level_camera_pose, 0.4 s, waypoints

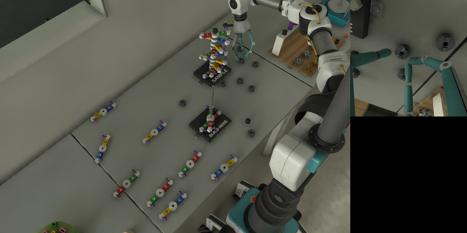R 298 1137 1112, 19 95 -24, 78 0 63, 27, tips 0 -46 199, 6 4 200, -6 3 200. Base. Camera 1936, -5 84 55, 100 6 0
R574784528519595476578500563027t500500500i500500500m500500500 B500500500

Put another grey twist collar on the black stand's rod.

R574790528519595477578499562026i499500500m501500500
